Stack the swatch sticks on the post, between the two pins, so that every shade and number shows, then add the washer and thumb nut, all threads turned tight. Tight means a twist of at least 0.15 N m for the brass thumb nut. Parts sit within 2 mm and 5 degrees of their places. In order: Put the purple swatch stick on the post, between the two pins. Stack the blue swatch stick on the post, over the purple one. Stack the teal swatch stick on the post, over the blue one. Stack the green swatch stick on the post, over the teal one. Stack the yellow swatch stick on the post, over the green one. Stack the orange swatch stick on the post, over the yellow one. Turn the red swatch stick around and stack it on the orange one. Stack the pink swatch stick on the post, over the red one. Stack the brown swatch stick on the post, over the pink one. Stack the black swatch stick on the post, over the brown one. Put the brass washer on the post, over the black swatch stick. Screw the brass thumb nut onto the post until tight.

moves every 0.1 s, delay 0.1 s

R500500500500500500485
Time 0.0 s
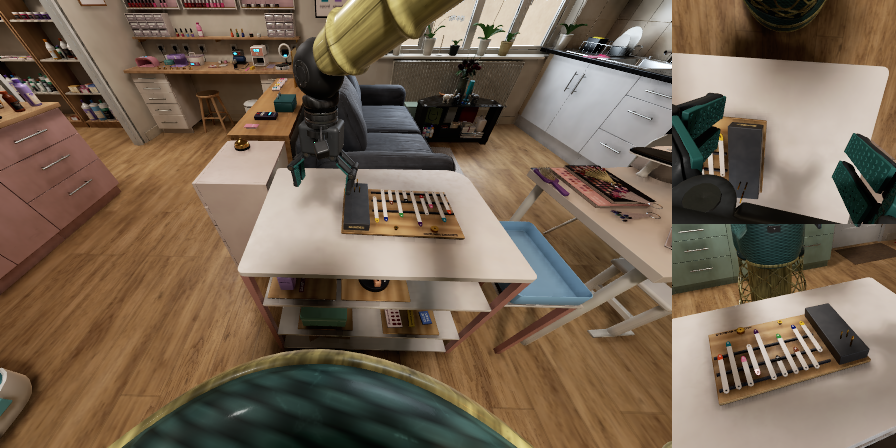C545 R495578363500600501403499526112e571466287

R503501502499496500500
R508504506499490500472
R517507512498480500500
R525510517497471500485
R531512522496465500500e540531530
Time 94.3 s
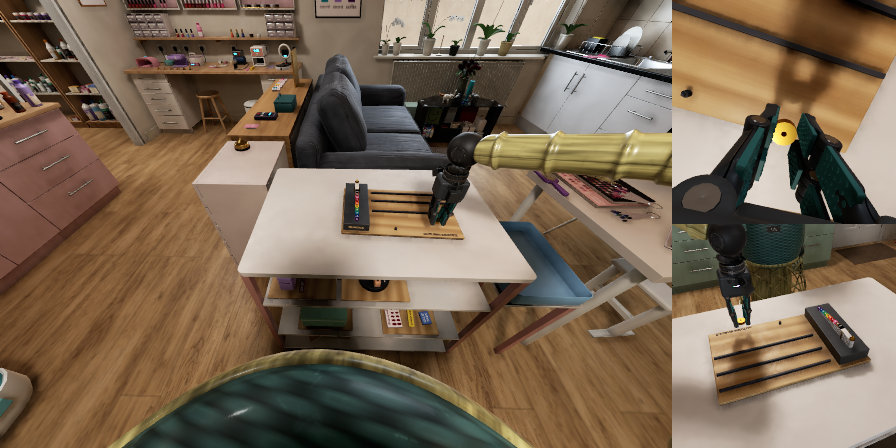C545 R584623388500600500600500493022e653532296

R461491530
R459494531
R459493530
R459494530e466501531
R459494531e466505530
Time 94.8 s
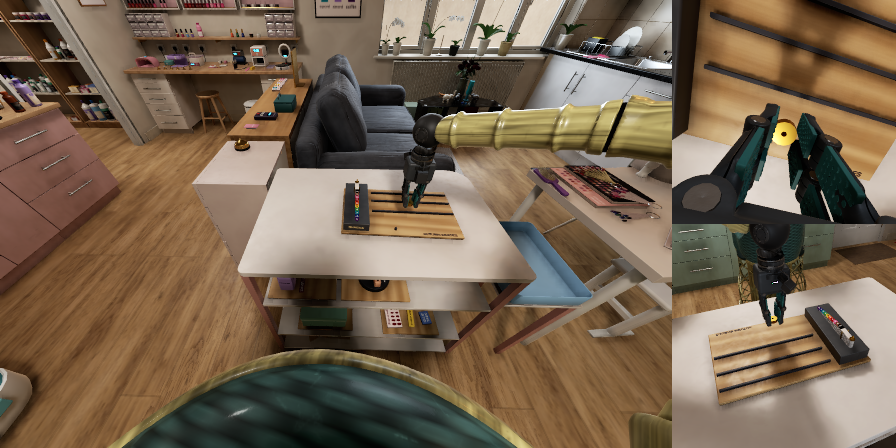C545 R562619405500600499600500493022e634531315

R460495531
R460494530
R459494530e461505526
R460495530
R463496529
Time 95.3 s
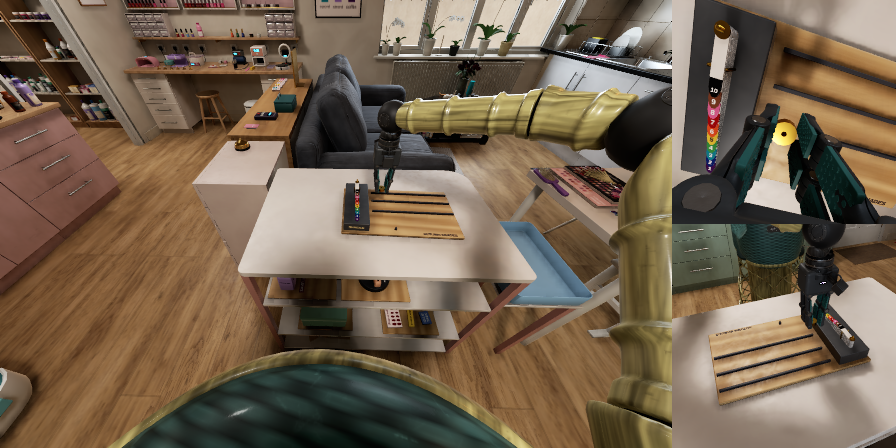C545 R540616422500600499600500493022e612533330

R466499526
R470501524e467511517
R476503520
R482503516
R491501508
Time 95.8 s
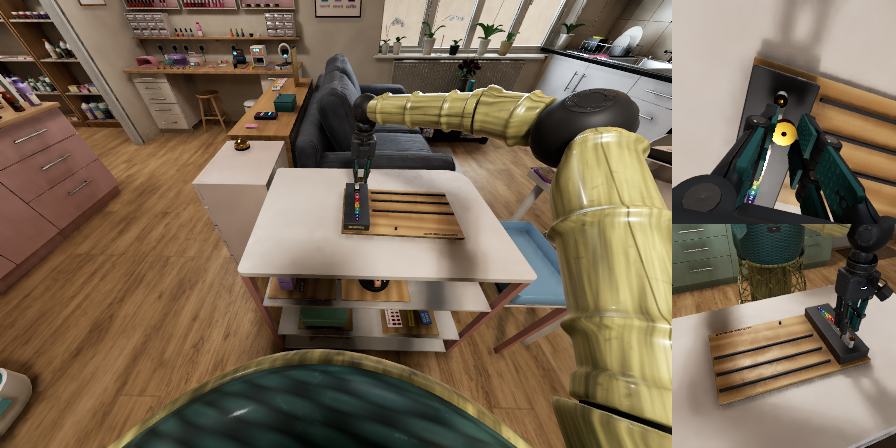C545 R525616434500600499600500493022e594538339

R497500502
hold
hold
hold
R500500502
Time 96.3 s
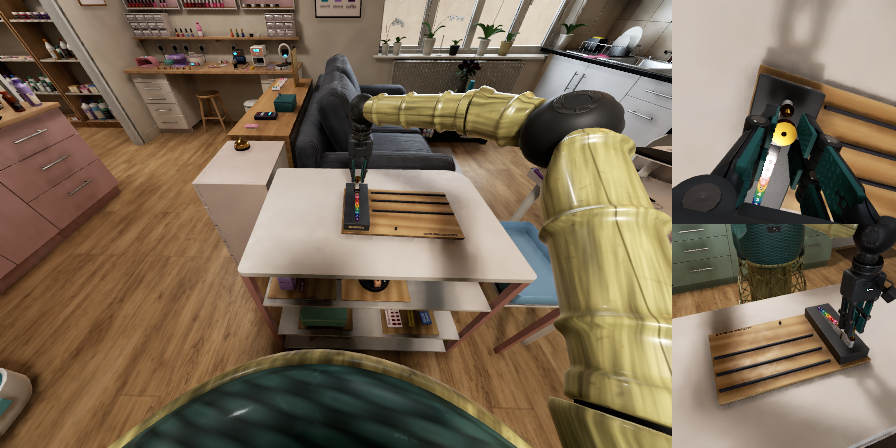C545 R524616434500600500600500493022e594538339

R501500504
R500500506
R500500506
R500500505
R500500505
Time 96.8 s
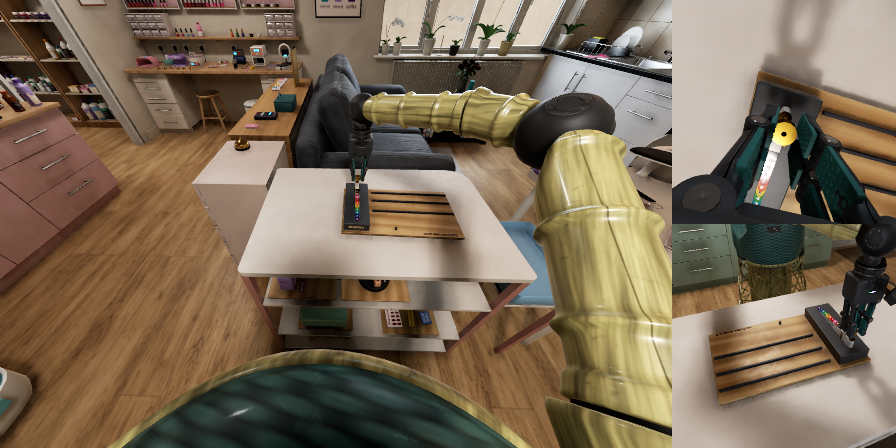C545 R525616437500600500600500493022e592539340

R500501503
R500503501
R500504500
R500504500
R500504500
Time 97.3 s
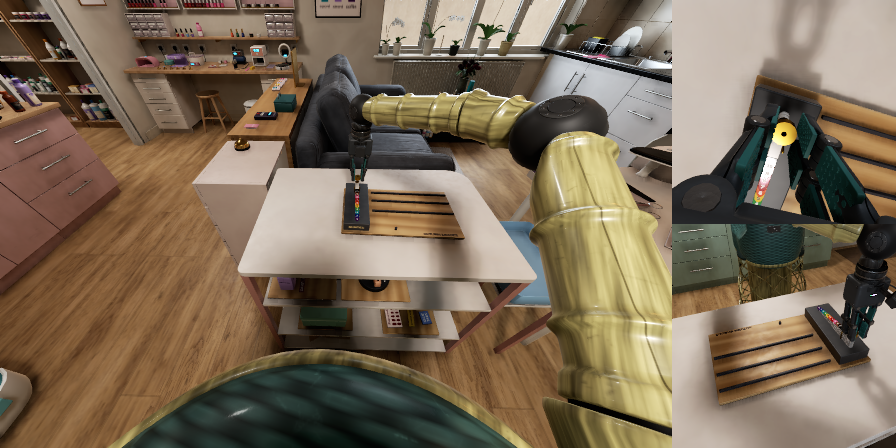C545 R525618438500600500600500493022e591540341

R500503500
R500502499
R500502499
R500499500
hold
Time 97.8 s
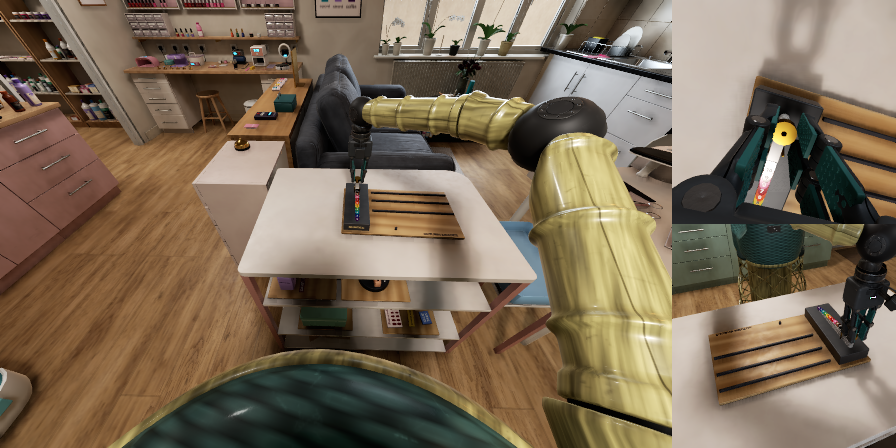C545 R525619438500600500600500493022e591540341

hold
hold
R500499499
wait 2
R500500499
R500500499500502500500
R500500499500520500500e495489498
R500500499500541500500
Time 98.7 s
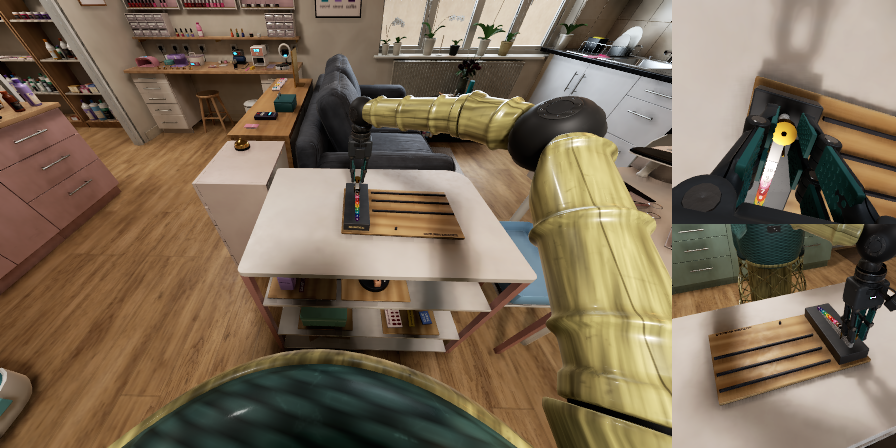C545 R524619438500600500598500481022e590539340

R500500499500551499500
R500500499500553499500e490487498
R500500499500545499500
R500500499500531499500
R500500499499522499500
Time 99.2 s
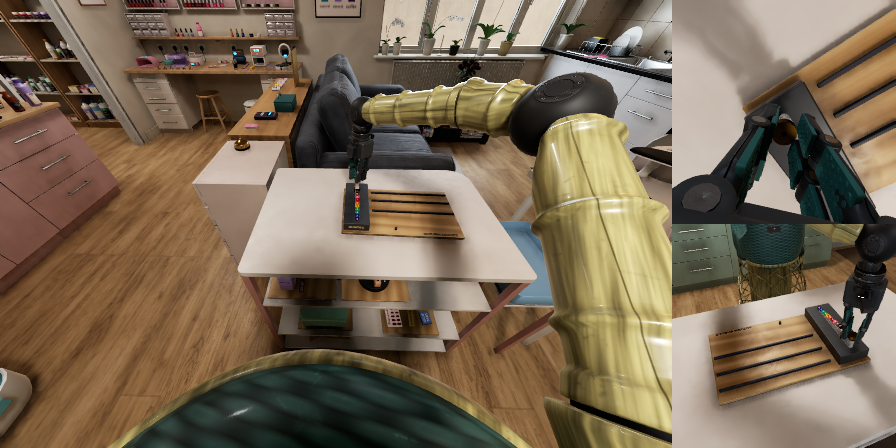C545 R525619438500600501552501415022e586532339

R500500499499519500500
R500500499500518500500
R500500499500517499500e498498500
R500500499500520499500
R500500499500533500500
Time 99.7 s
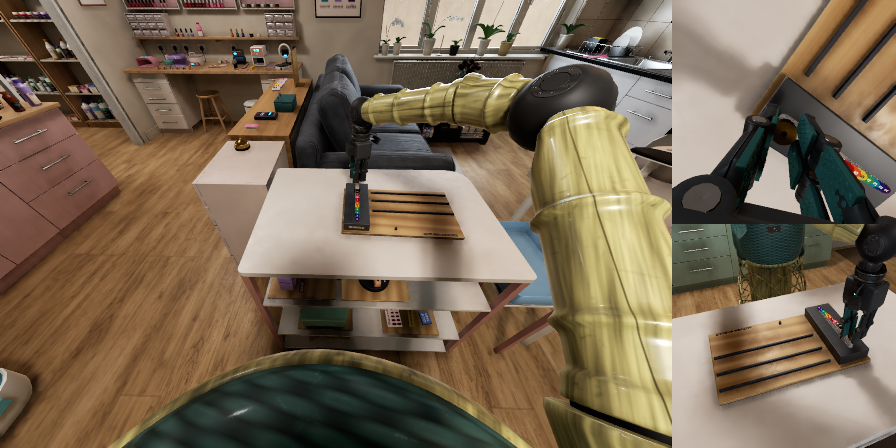C545 R524619438500600500519500402022e584530339

R500500499500546500500
R500500499499553499500e486488497
R500501499499555499500
R500501499499555499500
R500500499500555499500e482486496
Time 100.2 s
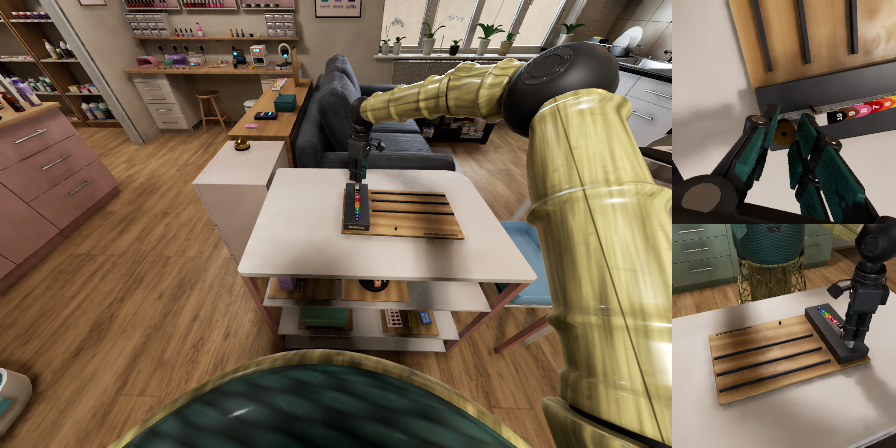C545 R524619439499600500431500428022e576523337

R500501499500556499500
R500501499500557499500
R500501499499556499500e479488496
R500501499499557499500
R501501499500549499500
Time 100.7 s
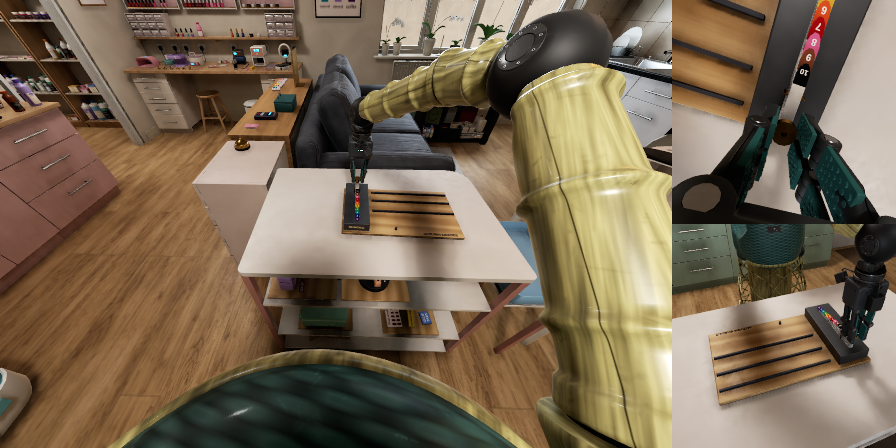C545 R524619438499600500403499526022e565516335

R501500499500534499500
R501500499499523499500e490497499
R501500499499520499500
R500500499500520499500
R500500499500519499500
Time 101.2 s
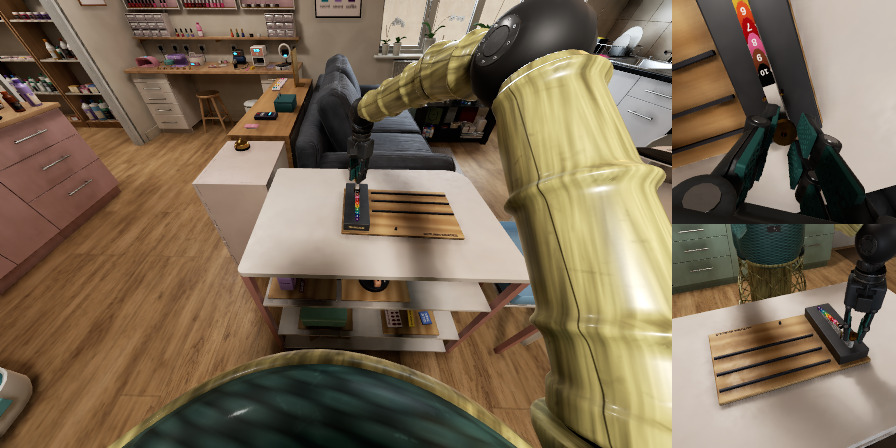C545 R524619438499600500428499569022e559513334

R501501499499528499500
R501501499499544499500e481496496
R501501499500554499500
R501501499500558499500
R501500499499545498500
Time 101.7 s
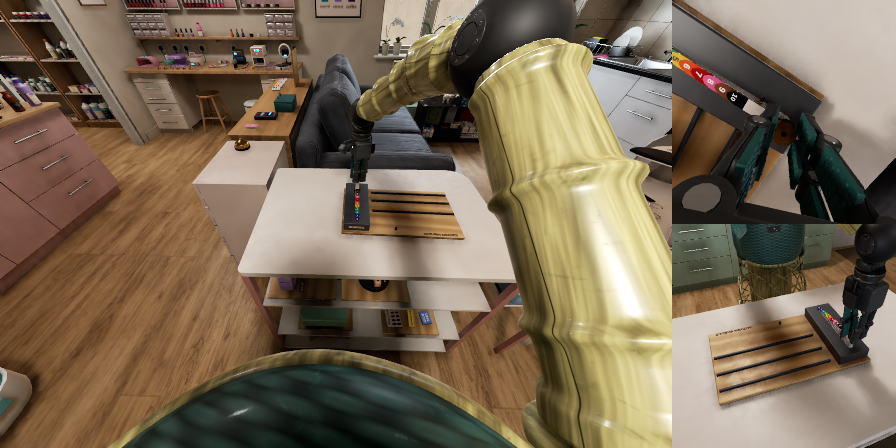C545 R524619439499600501502499600022e548510332

R501500499499521498500
R501500499500506499500
hold
hold
R501501499500499500510e508501501
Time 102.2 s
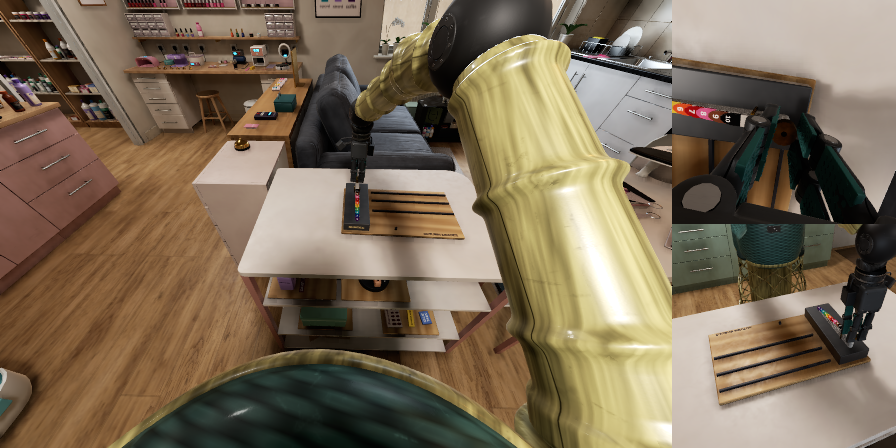C545 R524619438500600500521500598022e544510332

R501502499500496500509e515503504
R501502499500478500500e523504504
R499501500500458500500
R499500500500448500500
R500499500500444500500e528508505
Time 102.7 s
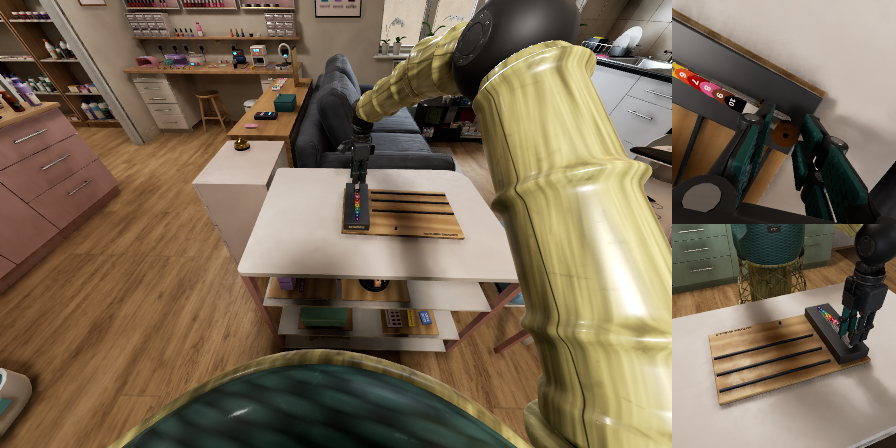C545 R525619438500600500468500595031e555512333

R500499499499443501500
R500500500499443501500
R499500500500447501500
R499500500500453501500
R500499500500454500500
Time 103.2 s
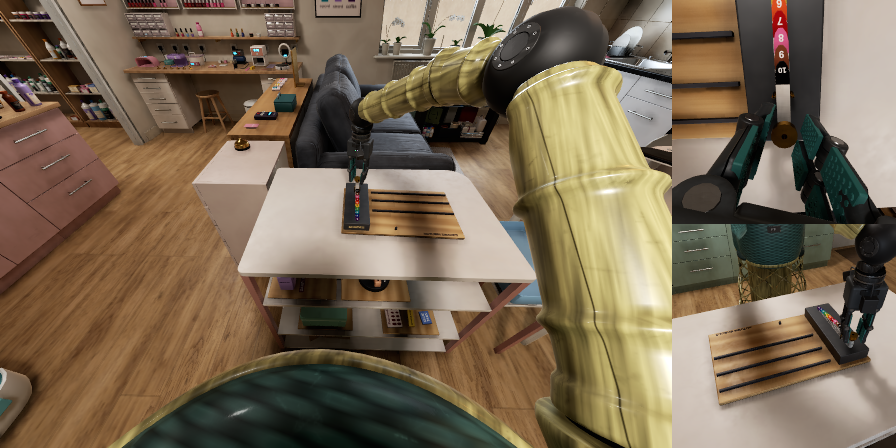C545 R524619438500600500403500523031e568517336

R500500500500449500500
R499500500500445501500
R500500500500444501500
R500500500500446501500e518513504
R500500500500446500500
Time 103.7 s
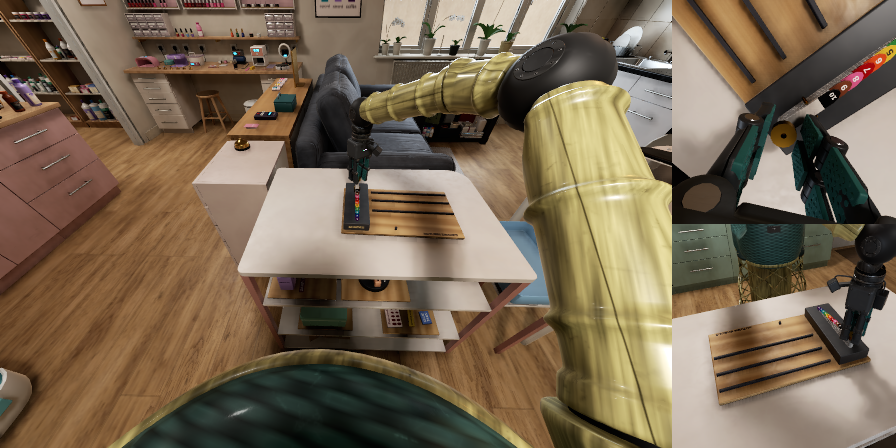C545 R524620438500600500429500430031e577523338

R500500500500446500500e516515503
R499500499500446501500
R500500500500445501500
R500499500500446500500e512514503
R500499500500448500500
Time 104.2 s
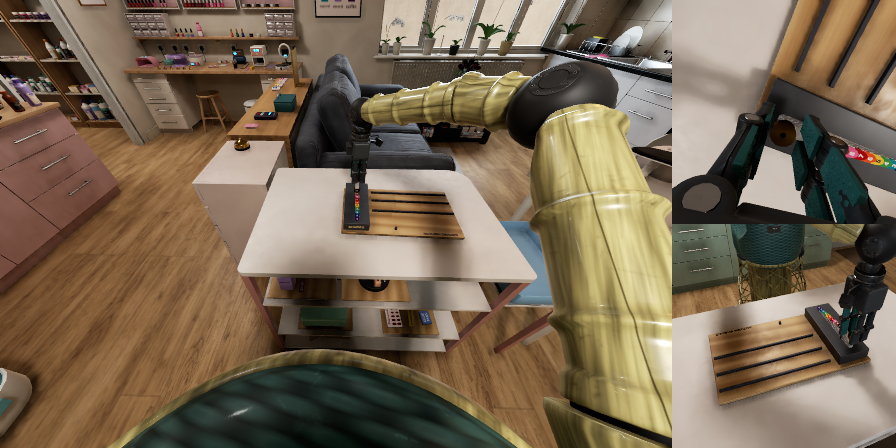C545 R525619438500600500524500403031e585531339

R500501500500448501500
R499500500500448501500e510513503
R499500499500460500489
R500500500500481500500
hold
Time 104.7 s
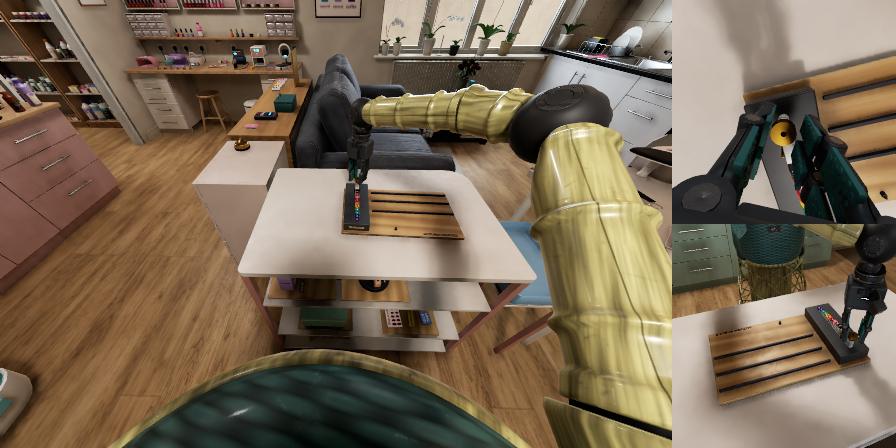C545 R525620438500600500584500446023e589536340

hold
R500500499500512500500
R500500499500533500500
R500500499500548499500
R500500499500554499500
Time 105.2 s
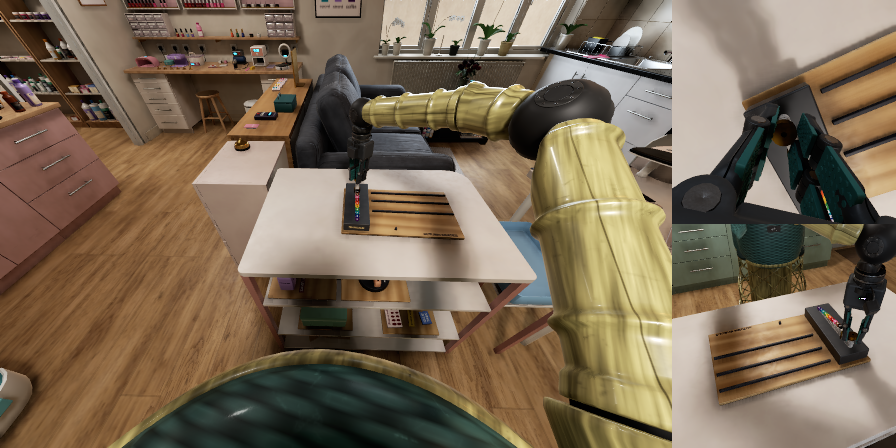C545 R525620438500600500556500417022e586533339

R500500499500556499500
R500500499500556500500
R500500499499556500500e486487497
R500500499499555499500
R500500499499555499500
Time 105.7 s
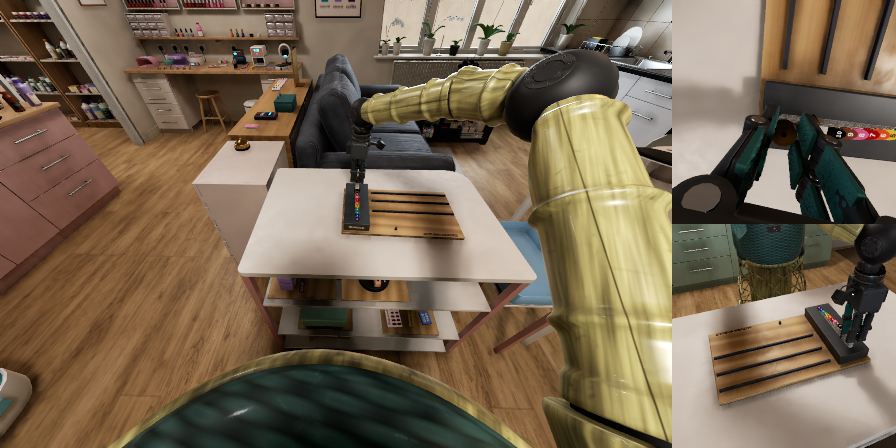C545 R524620438499600500457500410022e578524338

R500500499500556499500e483487497
R500500499500556499500
R500500499500557499500
R500500499499558499500e478487495
R500500499499558499500
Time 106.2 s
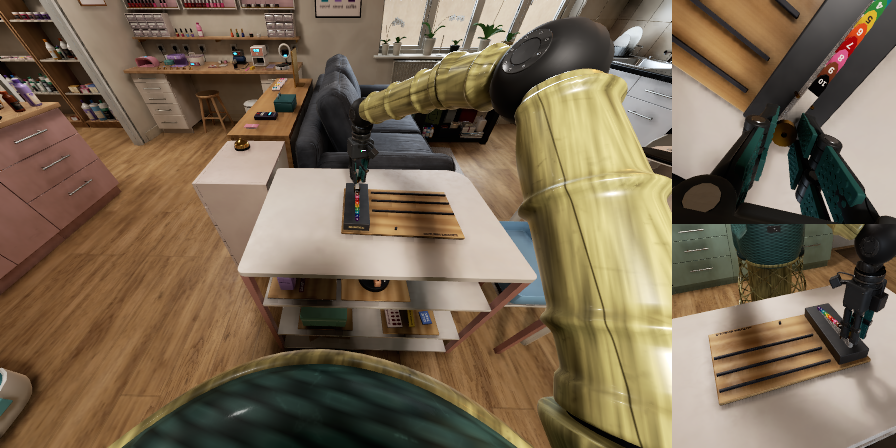C545 R525620438499600500400499493022e568517336

R500500499500558499500
R500500499500558499500e476489495
R500500499500559499500
R501500499499559499500
R501500499499558499500e473494496
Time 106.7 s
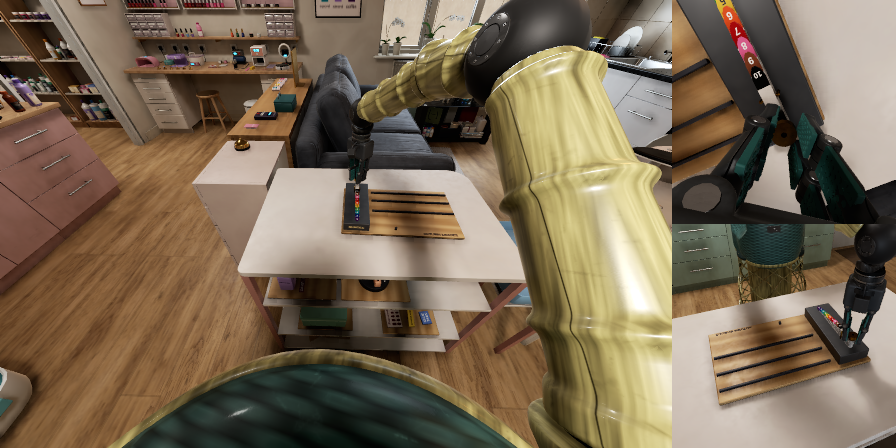C545 R524620438499600500447499585022e554512333

R501500499500558499500
R501500499500556499500
R501500499499537499500
R501500499499514499500
R501500499500503499500
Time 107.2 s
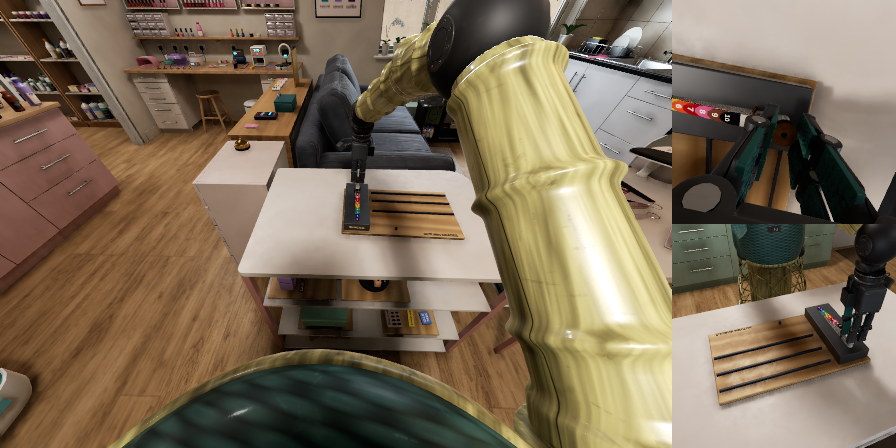C545 R524620438499600500520500598022e544510332

hold
R500500500500500500500
hold
hold
hold
R500499500500500500508
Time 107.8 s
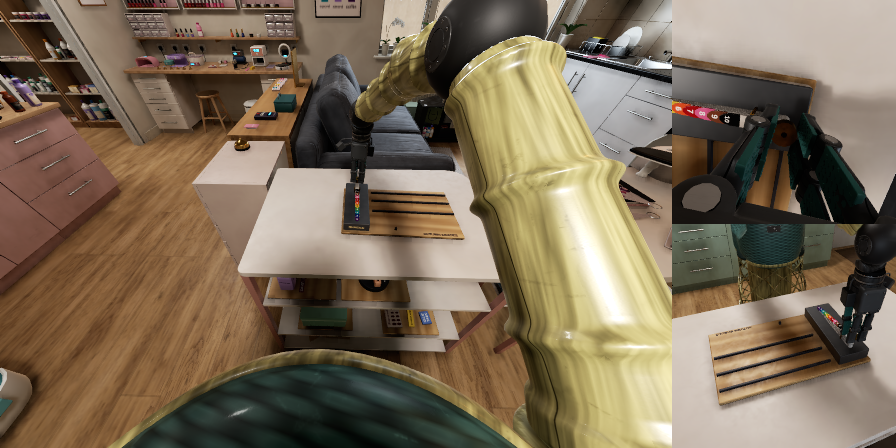C545 R524620439499600500520500598022e543510332

R500500499
Re505500501
R500500499
R501500500
R501500500500485499500e515503503
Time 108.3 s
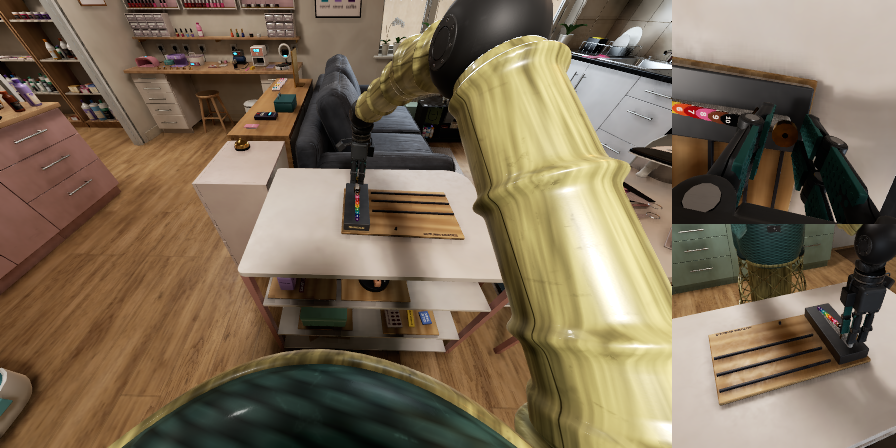C545 R524620438499600500520500598030e545510332

R500500500500463500500
R501500500500450501500
R500500500500445500500
R499499500500443500500e527508505
R499500500499442501500
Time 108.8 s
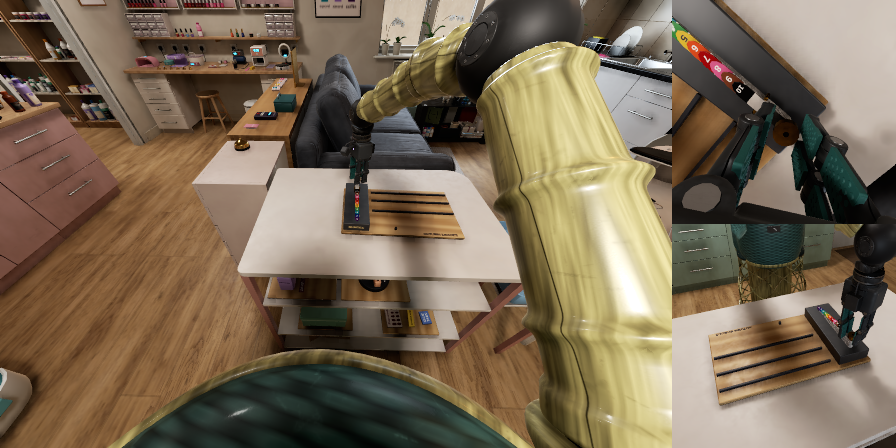C545 R525620438500600500445500583030e559513334

R501500500500446501500
R500500499500451500500
R499499499500454500500
R499500500500451501500
R500500500500447501500
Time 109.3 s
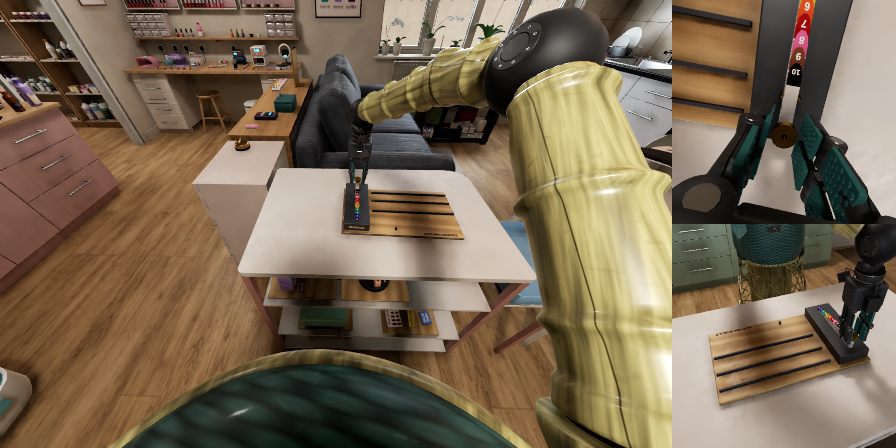C545 R525620438500600500400500501030e569518336

R500500500500445500500
R500499501500445500500
R499500500499445501500e519516504
R500501500500445501500
R500500500500446500500
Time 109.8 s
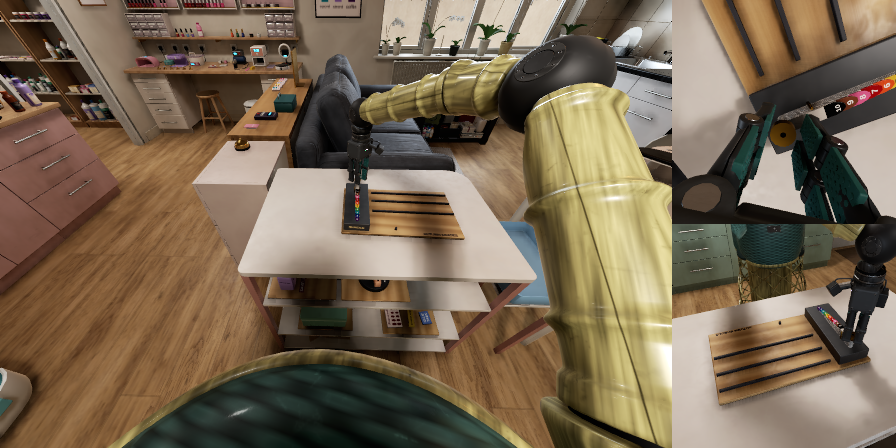C545 R525620438500600500448500414030e579525338

R499499499500446500500e514514503
R499500500500445501500
R501501500500445501500
R500499500500447500500e512514503
R499499499500447500500
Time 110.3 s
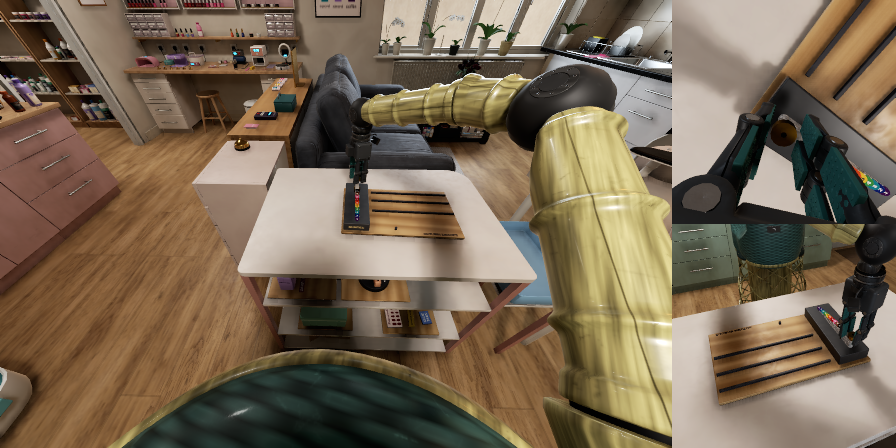C545 R525620438500600500548500412030e586532339

R500501500500456500489
R500501500500476501500
hold
R500499499500500500500
R500499499500509499500
